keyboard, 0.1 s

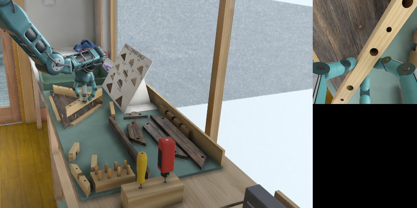R -322 632 1515, -2 100 0, 93 2 -36, 31, tips 0 -25 152, 20 11 151, -20 12 151. Base. Camera 725, 2 39 92, 100 -4 0

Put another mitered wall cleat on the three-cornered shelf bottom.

> f8 x15
